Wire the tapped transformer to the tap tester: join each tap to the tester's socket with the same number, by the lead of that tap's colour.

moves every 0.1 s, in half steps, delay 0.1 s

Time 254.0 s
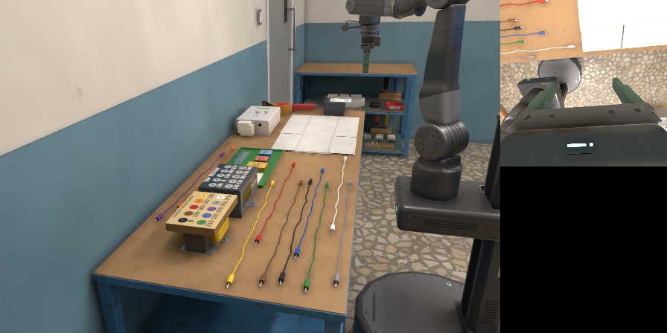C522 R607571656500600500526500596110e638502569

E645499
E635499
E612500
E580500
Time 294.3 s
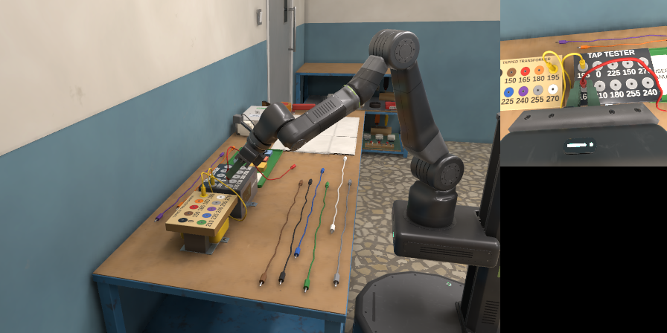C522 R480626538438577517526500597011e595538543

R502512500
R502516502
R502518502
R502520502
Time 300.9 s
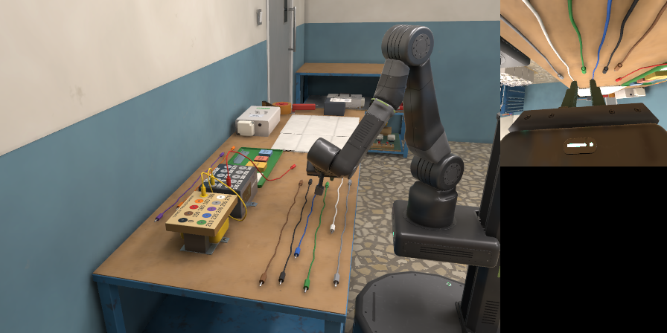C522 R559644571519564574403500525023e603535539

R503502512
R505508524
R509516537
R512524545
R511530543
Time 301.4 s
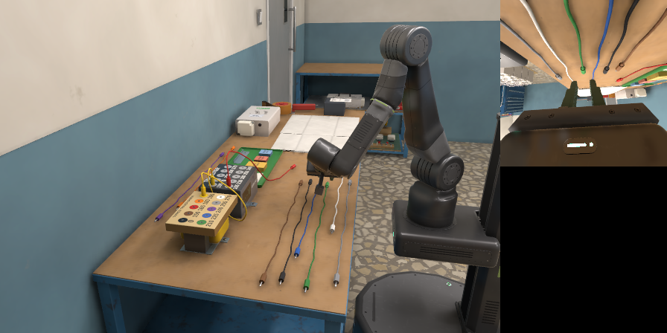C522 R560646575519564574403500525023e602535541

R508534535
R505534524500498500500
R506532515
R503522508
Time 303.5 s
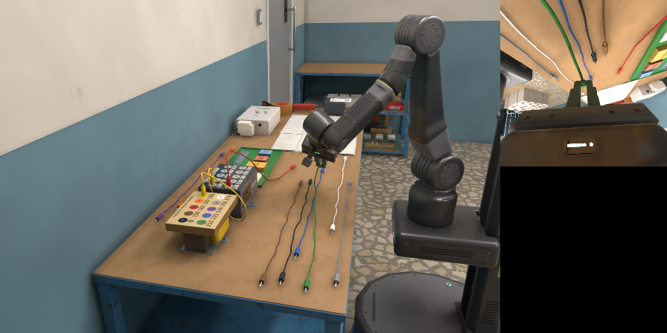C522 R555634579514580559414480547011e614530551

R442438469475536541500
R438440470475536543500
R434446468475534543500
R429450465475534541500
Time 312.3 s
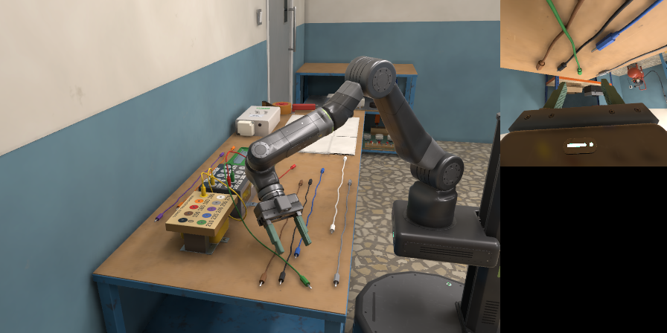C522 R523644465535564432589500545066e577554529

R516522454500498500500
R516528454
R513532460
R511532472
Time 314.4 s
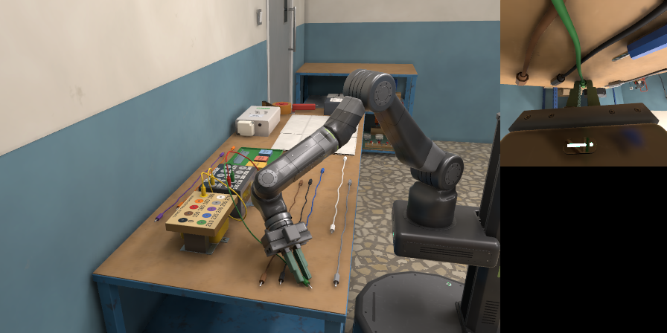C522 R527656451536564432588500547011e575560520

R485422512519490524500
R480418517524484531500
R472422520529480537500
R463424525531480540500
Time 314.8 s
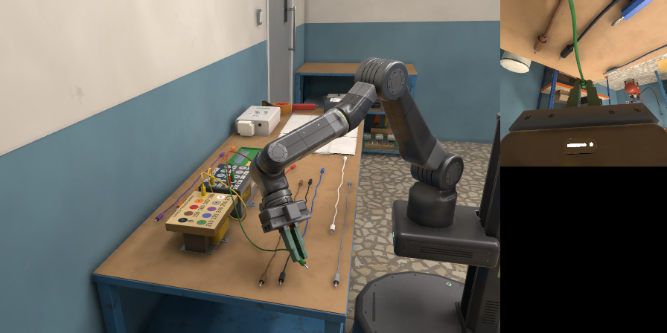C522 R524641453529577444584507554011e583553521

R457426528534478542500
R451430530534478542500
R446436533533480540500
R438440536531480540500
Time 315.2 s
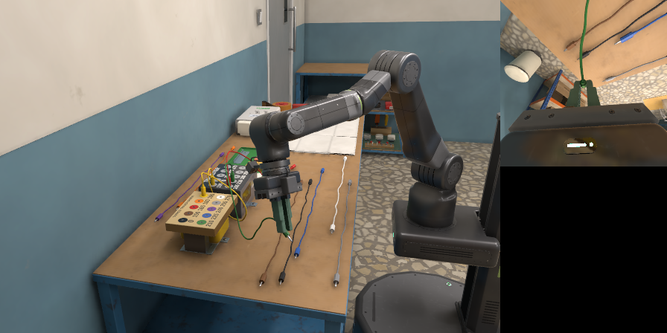C522 R515626459510594468570516569011e590549519

R434442536531480540500
R428448539534480542500
R425456542534478542500
R421464542533478540500
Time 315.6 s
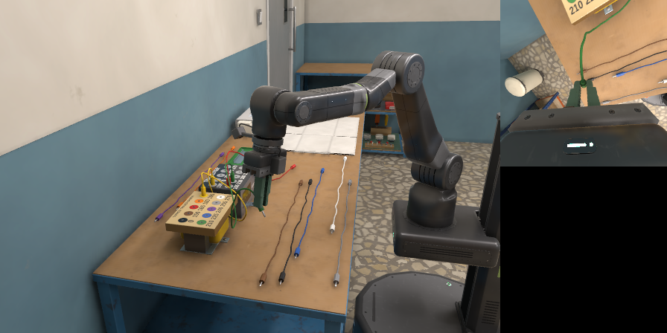C522 R500613467484598491554516583011e591549517

R417472545533480540500
R415486545532480542500
R415502543529480541500
R422524538524484533500
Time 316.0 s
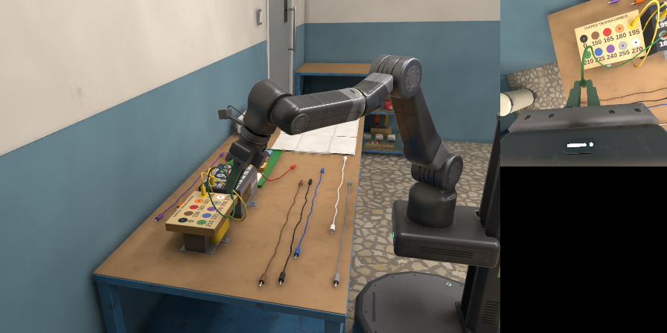C522 R482607476455589509536509593011e589551516

R434544533519488524500
R451558526512492513500
R468564518
R483556510500500502500
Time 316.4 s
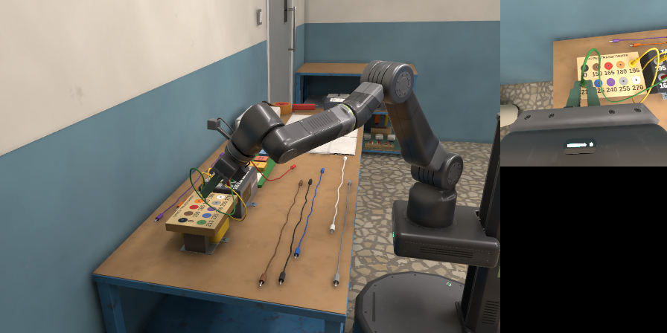C522 R468615483439578516526500596011e584555515

R495544505
R500526502
R502514502
hold
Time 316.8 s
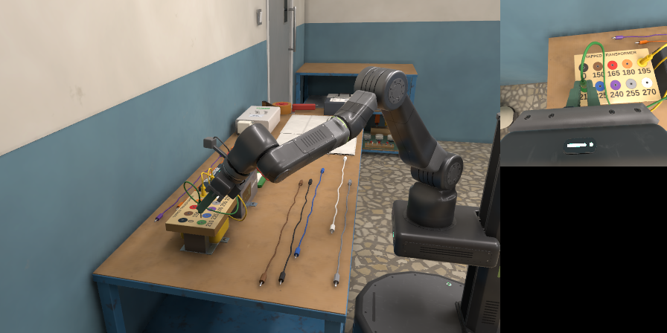C522 R465625484438577517526500596011e581558514

hold
hold
R502502502
R502506502500498502500
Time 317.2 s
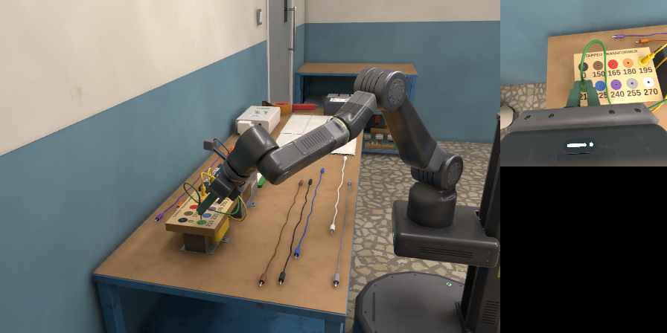C522 R465626484438577517526500596011e580558514

R502508502
R502510502
R502516502
R502518502
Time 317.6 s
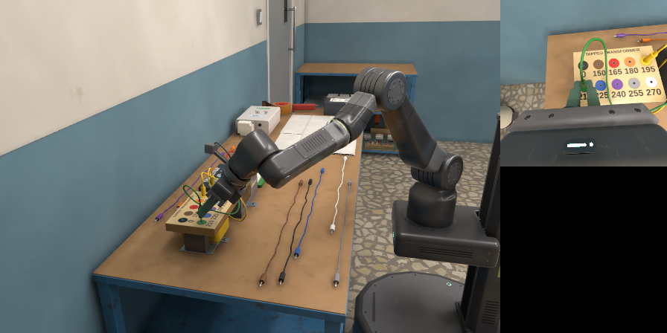C522 R465628484438577516526500597011e580558514

R502520500
R502526500
R502526500
R500532502
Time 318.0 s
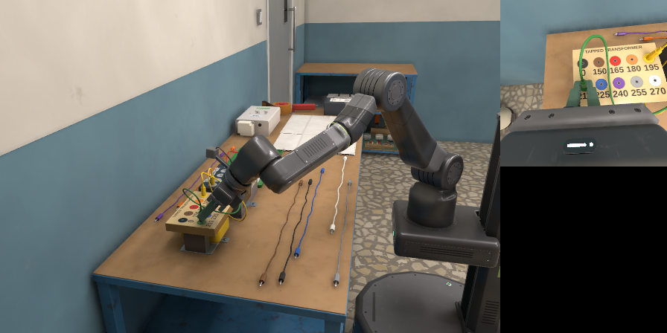C522 R465631484437576516526500597011e580559514

R500528502
R500522502
R500510502
R500496502
R502492502
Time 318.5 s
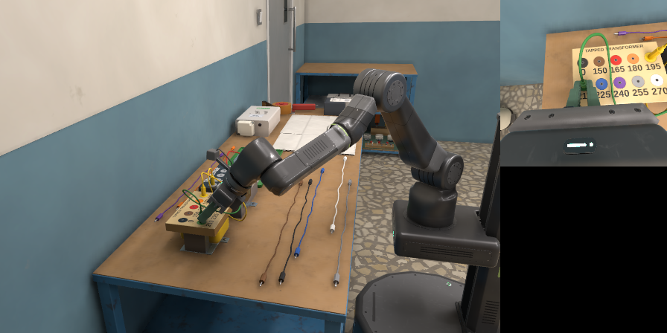C522 R465632484436575516525500597011e580559514

hold
hold
R502496502
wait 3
R502498502
hold
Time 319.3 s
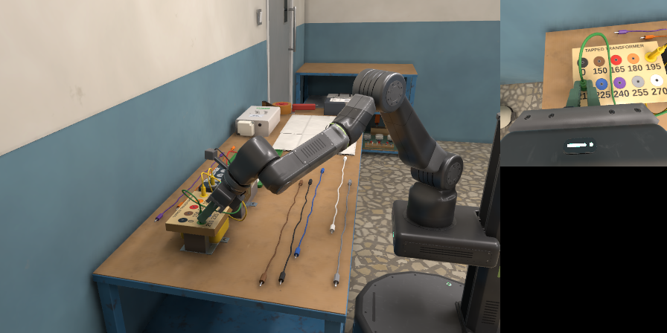C522 R465632484438577516525500597011e579559514

hold
hold
R502498502500500500515
hold
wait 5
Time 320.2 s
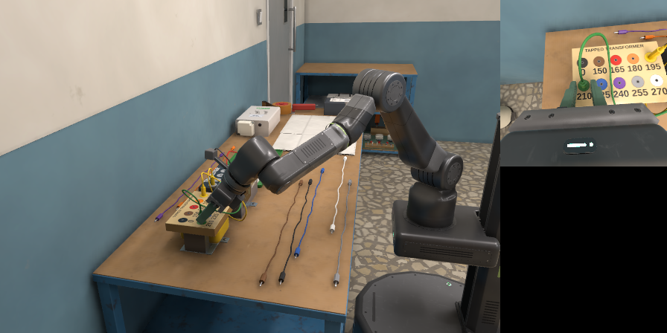C522 R465632484438577516525500597026e579559514

hold
R512484499
R524468495
R539448491
R556438493500500500497
R571438505501498496500
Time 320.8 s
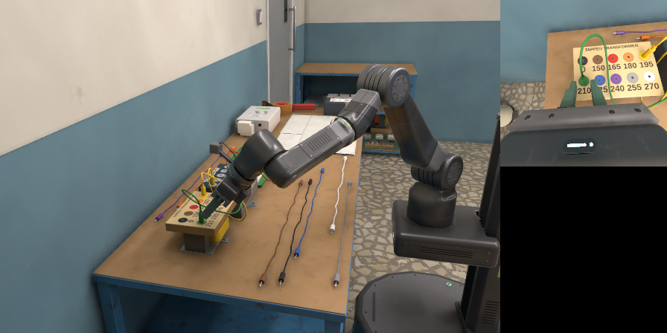C522 R469626483438577516525500597026e584555515

R579450518507492491500
R582470540512484480500
R580486557516476470500
R573500567522470463500
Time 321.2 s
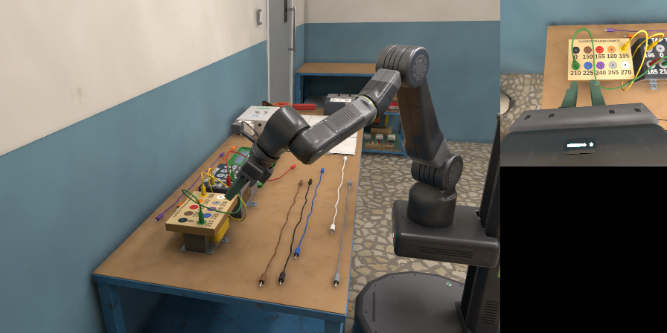C522 R486616487442580516519494598023e596544521

R568508572525468459500
R564512577527466456500
R564514579525466457500
R561514581525466457500
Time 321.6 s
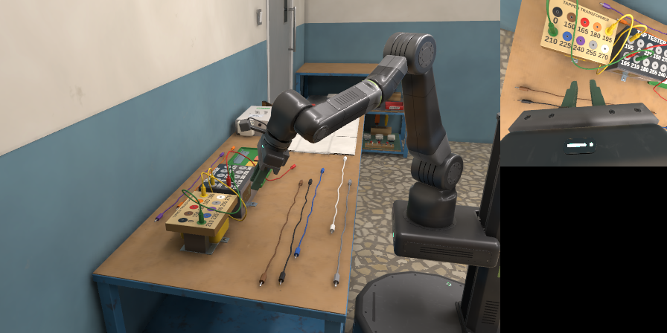C522 R499617500460590519495478597023e601539529

R559516581527466456500
R557516582527466458500
R557516584525466459500
R555518586525466457500
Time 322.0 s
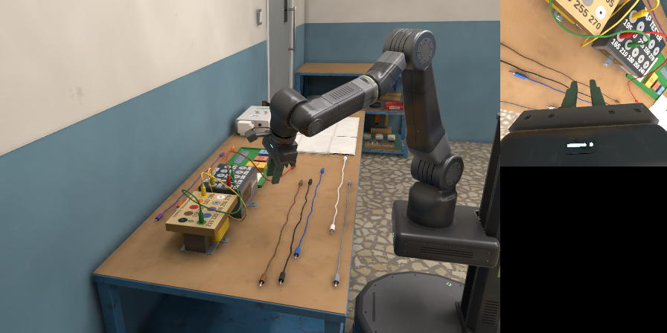C522 R511620517483594529462467586023e602537534

R553520584527466456500
R551520584527464456500
R551520584525464459500
R549522585525466459500
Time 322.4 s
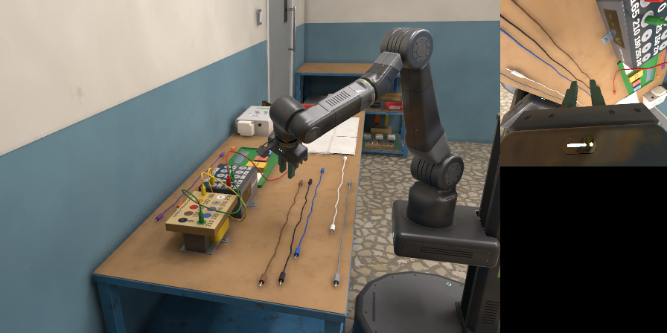C522 R524625537505588547428471563023e601536536

R547522585525466459500
R545524583525468459500
R543526585524470463500
R541534586519474471500
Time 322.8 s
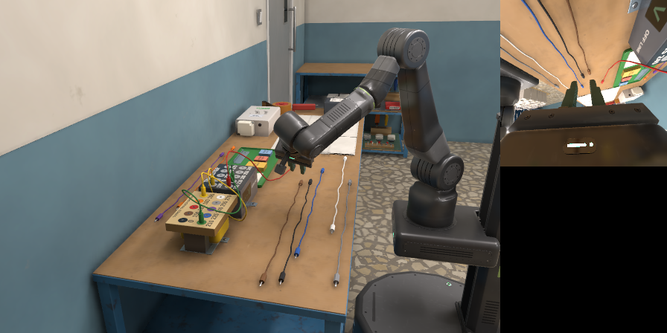C522 R534630555516575564408487538023e599537538

R541542584514482480500
R536546574507490489500
R526546561
R517534542500500500500
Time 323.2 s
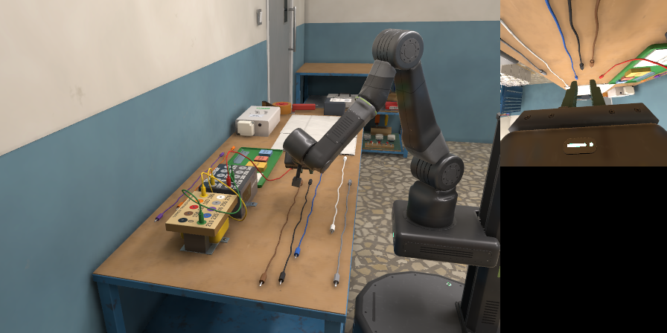C522 R543639572518565574403500524023e597538541

R511522523
R505510509
hold
hold
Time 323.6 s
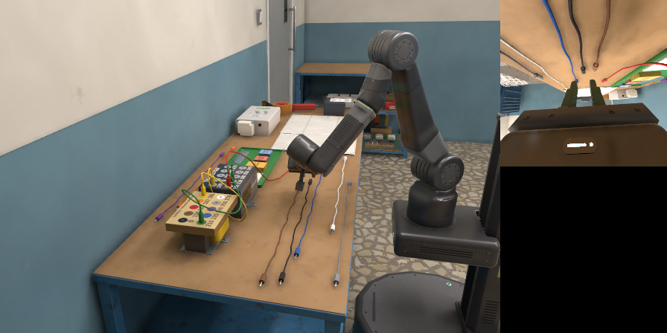C522 R545644578518565574403500524023e595538543

hold
hold
R500500500
hold
R500500500
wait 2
R506504513
R508512529
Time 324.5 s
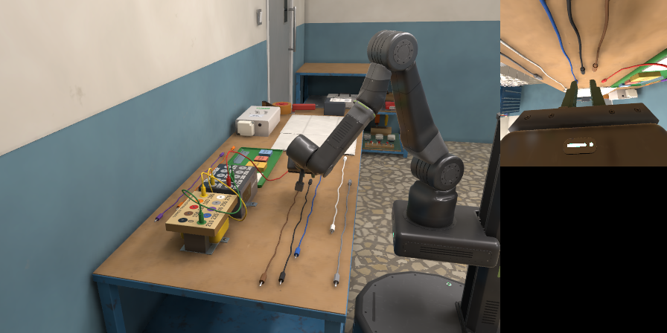C522 R545644578518565574403500524023e594539542

R512524545500502500500
R515534555
R512540545
R510542531
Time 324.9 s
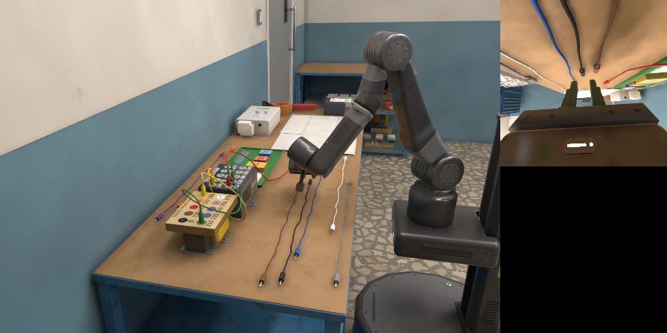C522 R547649587519565574403500525023e591540546

R506534515
R503522506
hold
hold
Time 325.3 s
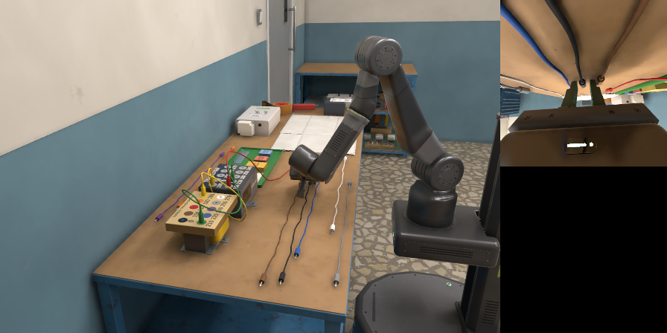C522 R548656591519564574403500525023e586543547

R502502502500500500477
hold
hold
hold
hold
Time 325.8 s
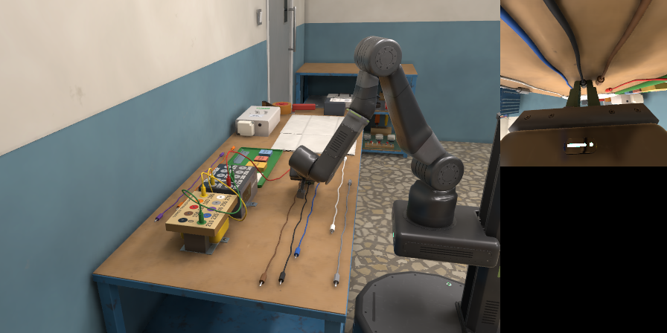C522 R548657591519564574403500524011e586543547

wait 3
R500486500498502502500
R498464498497504504500
R491436493492512513500
R484420488487518522500
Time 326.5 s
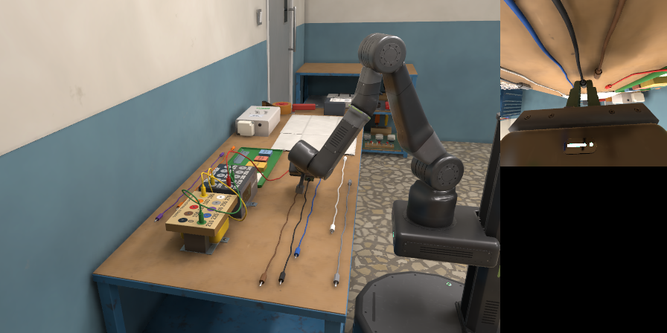C522 R547652591519566573404498527011e589541548

R474416483482526533500
R465420478479532539500
R458426473477536541500
R452432470475536541500
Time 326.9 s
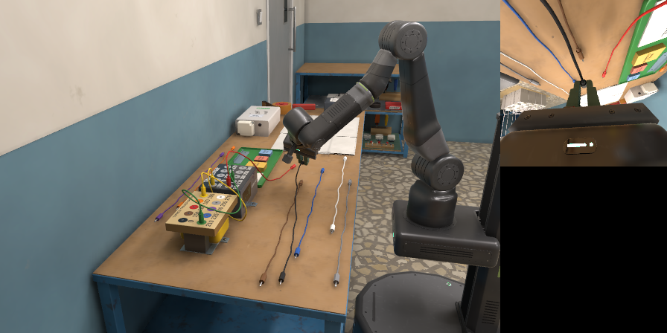C522 R541634586514580559414480548011e604533552

R443436467475534541500
R439440465475534543500
R435446462475534543500
R431448460475534543500
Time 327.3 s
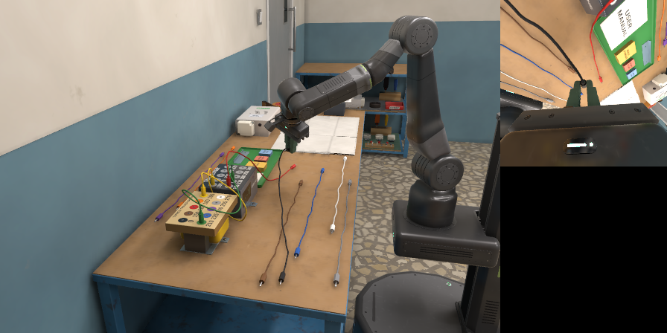C522 R530622580502590543435469570011e611530554

R424454459475534543500
R422458459475534541500
R420462460475534541500
R418468458475534543500
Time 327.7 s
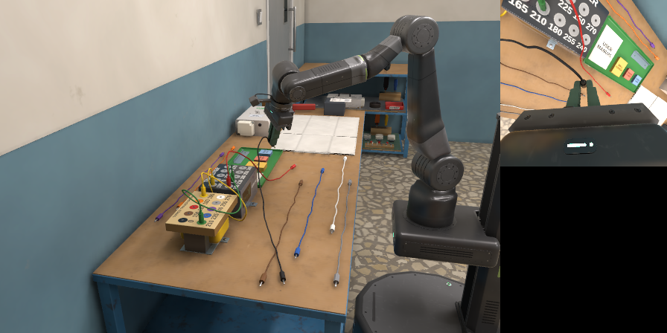C522 R513612571481594528467468589011e612530554

R416474458475534543500
R416480458475534543500
R414490458475534543500
R414502458477534541500
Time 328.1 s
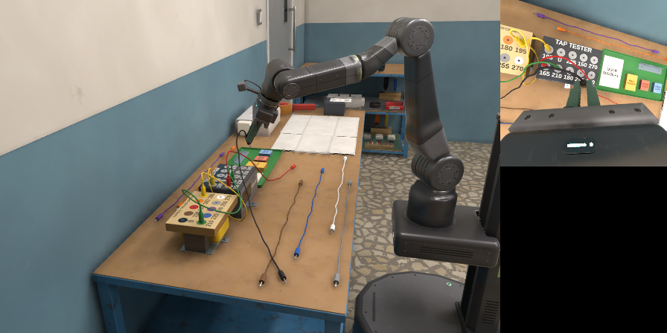C522 R493606561455588518504482598011e608531553

R414520460480528535500
R421540464485520528500
R438558473492510517500
R457566481
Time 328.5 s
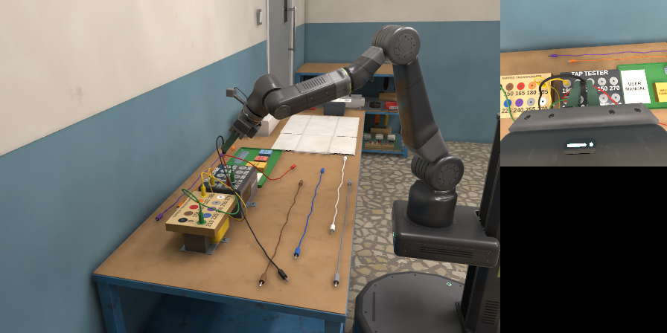C522 R475612553439578517526499597011e598536549

R476560489500500502500
R489548495
R498530500
R500516502
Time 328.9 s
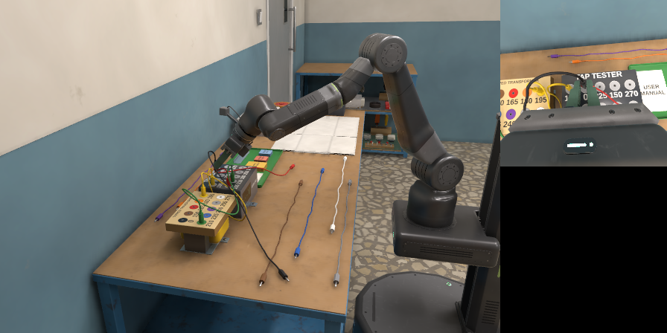C522 R470623550438577517526500597011e589541546

R504508501
hold
R502498502
hold
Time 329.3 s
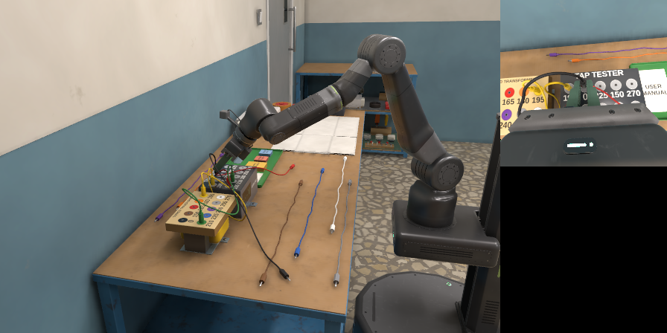C522 R470625550438577517526499597011e588541546

hold
hold
R502502500498500502500
R502506500496500502500
R502510502
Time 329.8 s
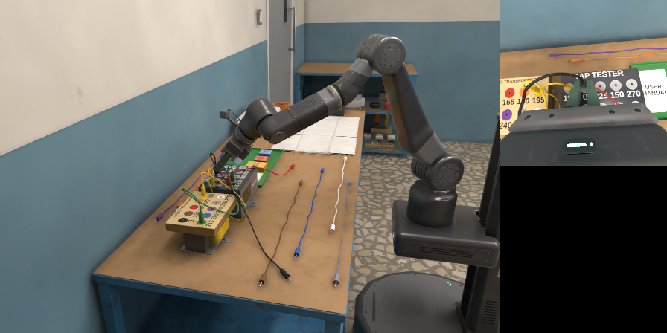C522 R469626550438577517526500597011e588541546

R502512502
R502512502
R502508500
R500506500
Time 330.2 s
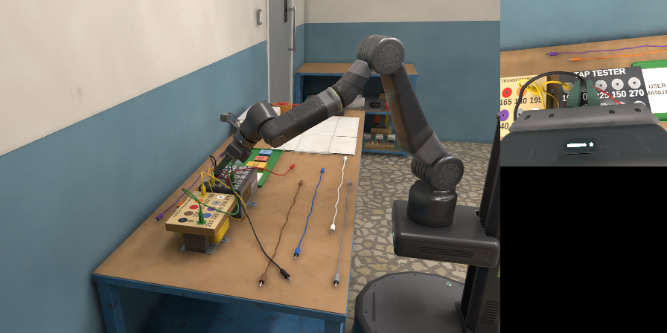C522 R470628551438577516526501597011e588542546

hold
hold
R500496500
R500486500
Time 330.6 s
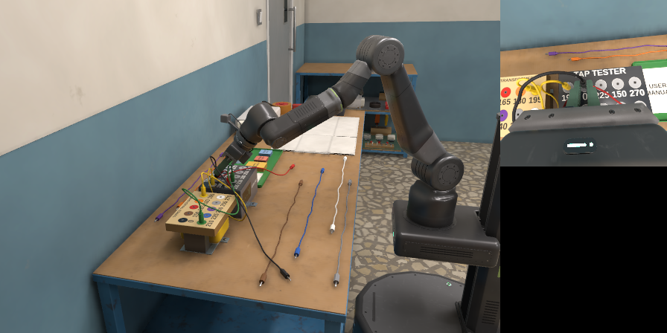C522 R470629551438576516526501597011e587542546

R500464500
R502442500
R504434501
R502430502
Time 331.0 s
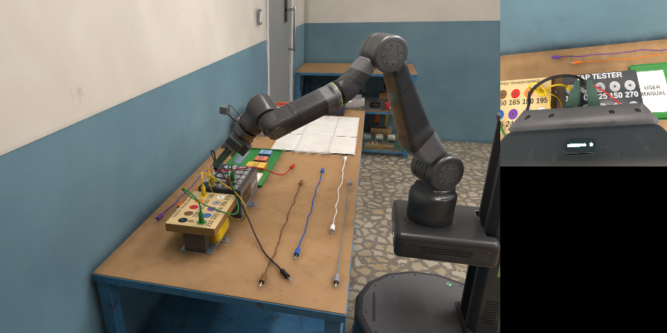C522 R469622550438576516526501597011e590540547

R502428502
R502432502
R502444500
R502460500
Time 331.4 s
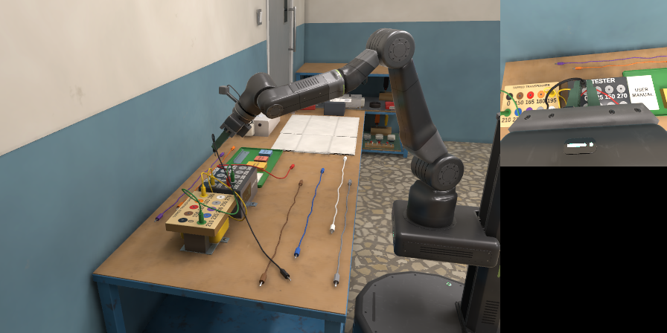C522 R470606551438577516526501597011e594538548

R502478502
R502490502
hold
hold
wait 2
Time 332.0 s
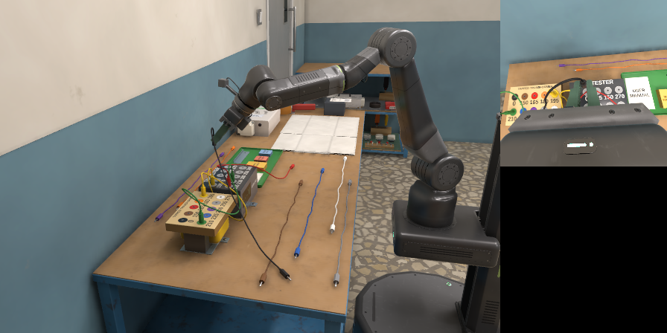C522 R470602550438577516526501597011e595537548

R504498501
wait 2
R502498502
hold
R502500502
R496508502500500502500
R491520505
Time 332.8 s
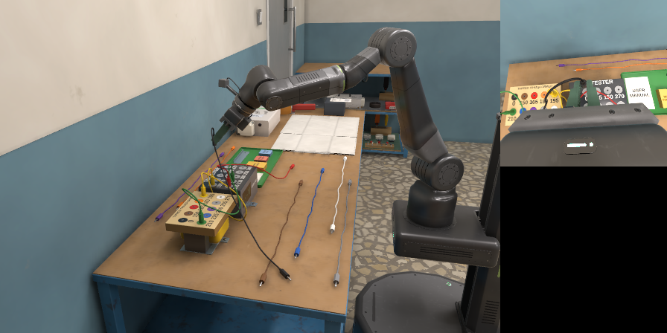C522 R470603551438577516526501597011e596537548

R487530506500500504500
R484534504
R484536504
R489538505500500502500
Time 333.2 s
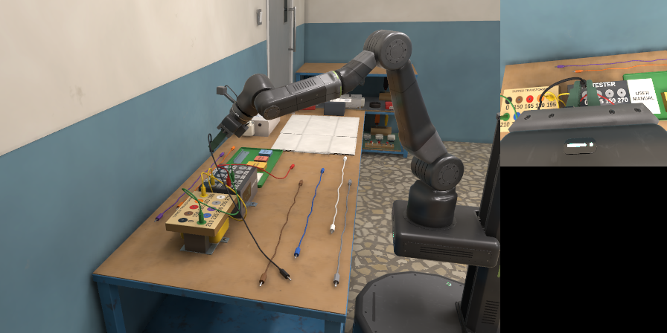C522 R467609551436575516526501597011e592539547

R495540505
R500540502
R502542500
R502542500
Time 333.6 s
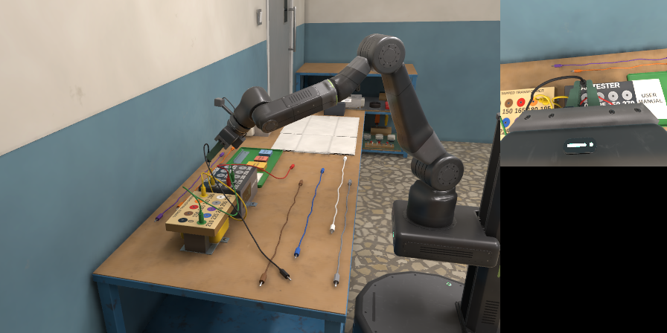C522 R465618552436575516526501597011e588541547

R502534502
R504522501
R510512499
R516506496
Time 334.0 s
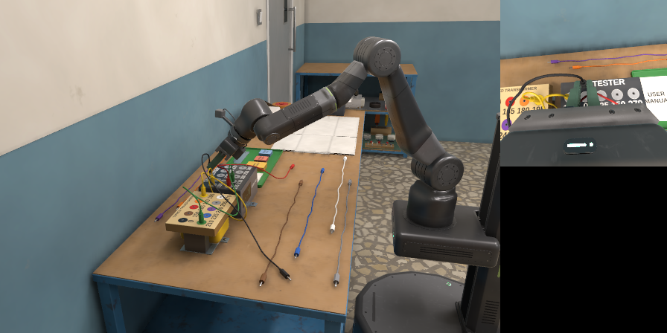C522 R465625552436575516526501597011e586543547

R520500496
R522498497
R522496497
R522498495
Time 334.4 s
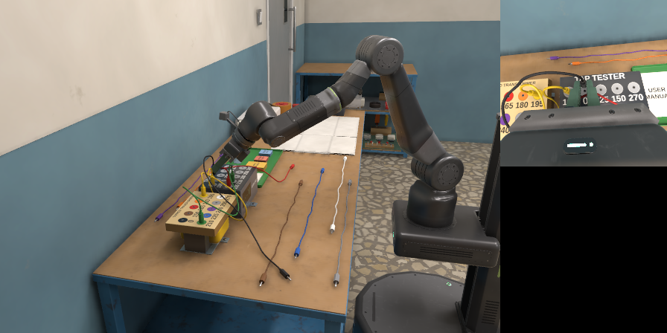C522 R468626551436575516526501597011e588542547

R521498493
R518498496
R508496499
R498494500
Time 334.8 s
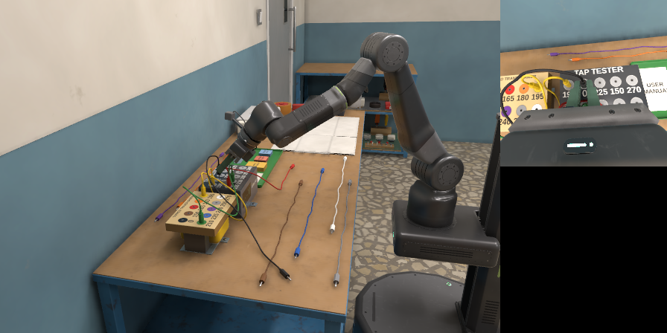C522 R472626550436575516526501597011e591540547

R492494503
R490494503
R494494503
R500496502
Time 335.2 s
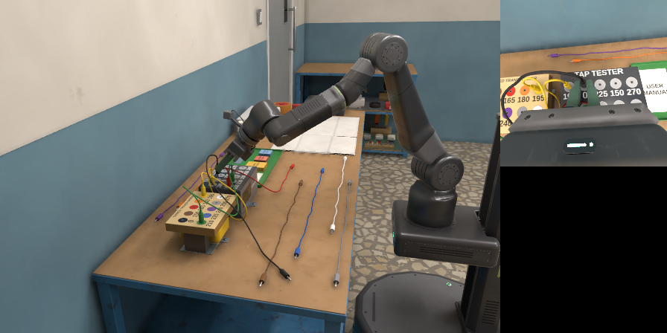C522 R470626550436575516526501597011e590541547

hold
hold
hold
R502502502
R502506502
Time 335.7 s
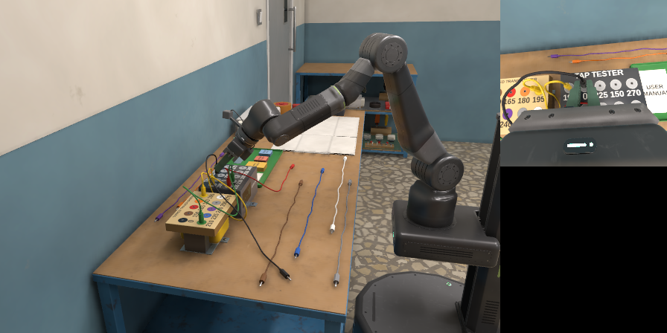C522 R470625551436575516526501597011e590541547

R502510502
R502512500
R502512500
R502512502
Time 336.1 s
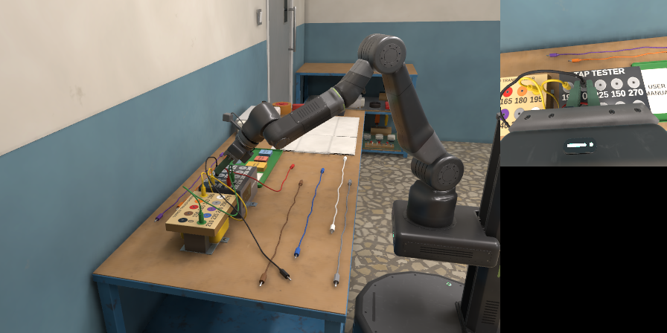C522 R470628551435574516526501597011e589541547

hold
R504504501
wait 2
R504514501
R504524501
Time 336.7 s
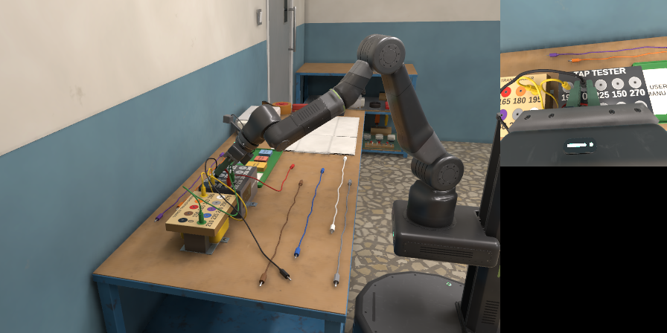C522 R470629551435574516526502597011e588541547

R504532501
R504536501
R504536501
R504528501
